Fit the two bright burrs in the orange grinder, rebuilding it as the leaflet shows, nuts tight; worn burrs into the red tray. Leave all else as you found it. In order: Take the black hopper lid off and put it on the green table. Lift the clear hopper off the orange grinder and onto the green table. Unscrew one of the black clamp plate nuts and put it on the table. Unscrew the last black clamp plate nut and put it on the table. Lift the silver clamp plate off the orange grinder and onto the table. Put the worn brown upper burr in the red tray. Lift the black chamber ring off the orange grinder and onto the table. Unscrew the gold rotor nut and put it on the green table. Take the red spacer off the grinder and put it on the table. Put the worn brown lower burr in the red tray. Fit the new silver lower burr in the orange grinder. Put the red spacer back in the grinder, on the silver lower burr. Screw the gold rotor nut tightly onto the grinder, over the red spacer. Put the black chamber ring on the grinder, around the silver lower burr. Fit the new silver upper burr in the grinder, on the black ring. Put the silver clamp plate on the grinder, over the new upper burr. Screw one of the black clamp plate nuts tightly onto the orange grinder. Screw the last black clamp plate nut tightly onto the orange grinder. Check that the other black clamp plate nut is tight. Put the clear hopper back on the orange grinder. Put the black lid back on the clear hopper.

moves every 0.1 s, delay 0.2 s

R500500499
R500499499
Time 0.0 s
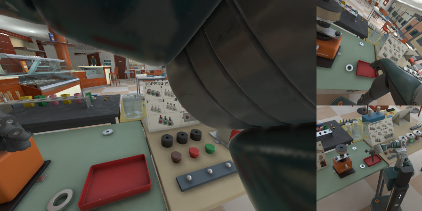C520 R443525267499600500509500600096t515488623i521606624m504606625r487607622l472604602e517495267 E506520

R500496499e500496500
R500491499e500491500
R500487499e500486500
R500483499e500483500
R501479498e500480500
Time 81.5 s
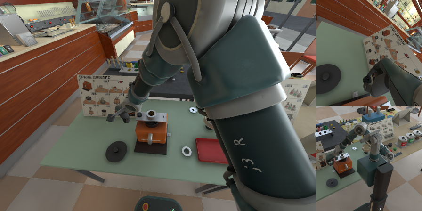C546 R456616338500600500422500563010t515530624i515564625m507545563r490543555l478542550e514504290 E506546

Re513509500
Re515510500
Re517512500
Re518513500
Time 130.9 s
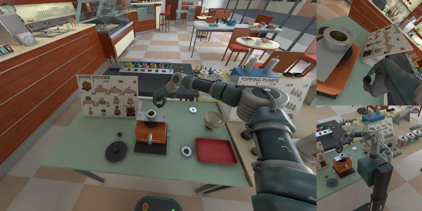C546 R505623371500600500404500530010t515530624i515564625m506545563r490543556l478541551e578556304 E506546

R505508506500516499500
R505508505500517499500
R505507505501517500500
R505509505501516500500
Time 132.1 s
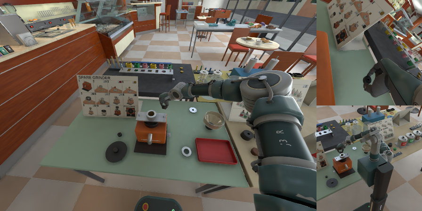C546 R513635380499600500445500584010t515530624i515564625m506545563r490543556l478541551e573545306 E506546

R506511508501517499500e498516502
R506511508501517499500e498518502
R507515508500516500500e498522502
R507525508500515500500
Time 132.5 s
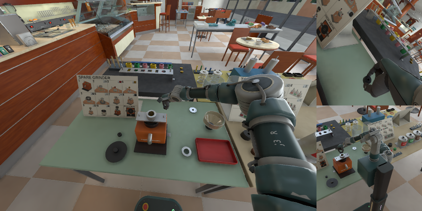C546 R516639383500600500466500594010t515530624i515564625m506545563r490543556l478541551e572550306 E506546

R507531507500513500500
R503527504500508500500
R501516501t499516495i503482494
R499507499
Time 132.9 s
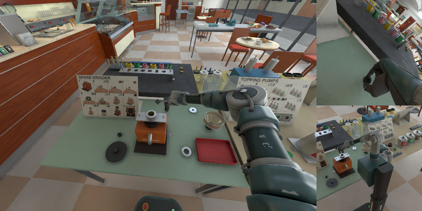C546 R519650386499600500483500599010t515530624i515564625m506545563r490543556l478541551e569560307 E506546

R499501499501500499500
hold
hold
R500500499
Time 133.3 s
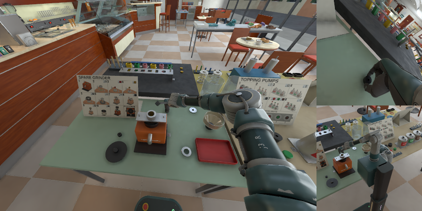C546 R519652387500600500483500599010t513530624i516564625m506545563r490543556l478541551e569561308 E506546

R500501499t503516495
R499503499
R499503498
R499503498
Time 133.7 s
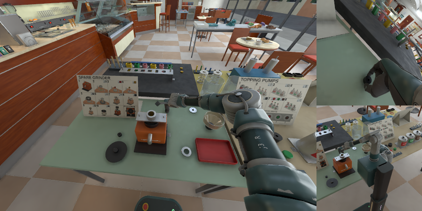C546 R519653387500600500483500599010t513530624i516564625m506545563r490543556l478541551e568562308 E506546

R499503499
R499504499
R499499499
Ri502484495
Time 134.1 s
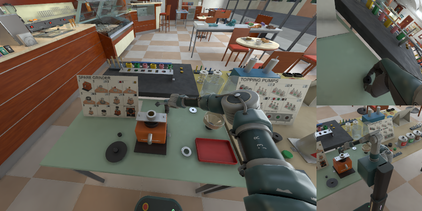C546 R519654387500600501483500599010t514529624i516564625m506545563r490543556l478541551e568563308 E506546

hold
hold
hold
hold
